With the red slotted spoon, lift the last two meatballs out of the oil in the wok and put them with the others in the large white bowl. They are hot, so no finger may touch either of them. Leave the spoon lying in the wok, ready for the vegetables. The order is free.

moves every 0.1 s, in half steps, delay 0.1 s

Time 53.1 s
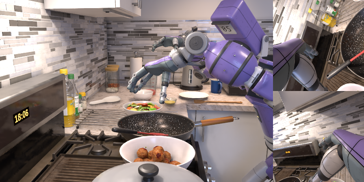C512 R535522598470551419406468515096t515488623i521606624m504606625r487607622e601560678 L508549468458587475571515432096t515513623i521394624m504394626r487393622e604544439

done
